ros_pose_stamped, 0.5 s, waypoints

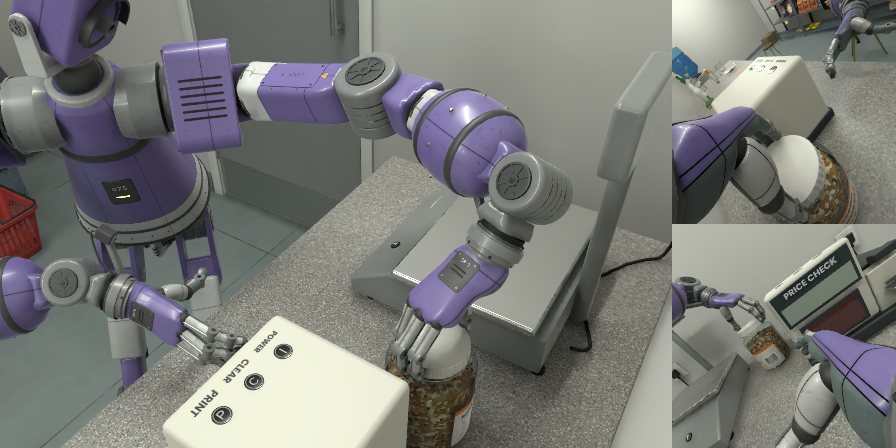R 375 187 107, -29 89 -34, 95 31 0, 96, tips 15 -36 106, 21 130 107, 4 130 108, -13 131 105. L 547 441 163, 0 0 -100, -38 93 0, 82, tips 15 0 125, 21 -98 125, 4 -98 125, -13 -93 122. Camera 1013 260 735, -78 11 -62, 17 98 -4
right_pose: {position: {x: 0.3750, y: 0.1867, z: 0.1066}, orientation: {x: -0.481, y: -0.663, z: -0.338, w: 0.463}}
right_gripper: {position: 0.0960}
right_thumb: {thumb_x: 0.0149, thumb_y: -0.0363, thumb_z: 0.1061}
right_index: {index_x: 0.0210, index_y: 0.1300, index_z: 0.1071}
right_middle: {middle_x: 0.0038, middle_y: 0.1302, middle_z: 0.1080}
right_ring: {ring_x: -0.0127, ring_y: 0.1310, ring_z: 0.1047}
left_pose: {position: {x: 0.5472, y: 0.4414, z: 0.1627}, orientation: {x: 0.191, y: -0.982, z: -0.001, w: 0.001}}
left_gripper: {position: 0.0824}
left_thumb: {thumb_x: 0.0148, thumb_y: -0.0004, thumb_z: 0.1250}
left_index: {index_x: 0.0212, index_y: -0.0978, index_z: 0.1254}
left_middle: {middle_x: 0.0037, middle_y: -0.0978, middle_z: 0.1253}
left_ring: {ring_x: -0.0125, ring_y: -0.0928, ring_z: 0.1216}

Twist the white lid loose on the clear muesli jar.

right_pose: {position: {x: 0.3749, y: 0.1866, z: 0.1064}, orientation: {x: -0.481, y: -0.663, z: -0.338, w: 0.463}}
right_thumb: {thumb_x: 0.0148, thumb_y: -0.0364, thumb_z: 0.1060}
right_index: {index_x: 0.0210, index_y: 0.1300, index_z: 0.1072}
right_middle: {middle_x: 0.0038, middle_y: 0.1300, middle_z: 0.1085}
right_ring: {ring_x: -0.0126, ring_y: 0.1311, ring_z: 0.1046}
left_pose: {position: {x: 0.5291, y: 0.4274, z: 0.1848}, orientation: {x: 0.088, y: -0.996, z: -0.001, w: 0.000}}
left_gripper: {position: 0.0675}
left_thumb: {thumb_x: 0.0171, thumb_y: -0.0369, thumb_z: 0.1226}
left_index: {index_x: 0.0201, index_y: -0.0727, index_z: 0.1264}
left_middle: {middle_x: 0.0046, middle_y: -0.0847, middle_z: 0.1245}
left_ring: {ring_x: -0.0125, ring_y: -0.0925, ring_z: 0.1216}
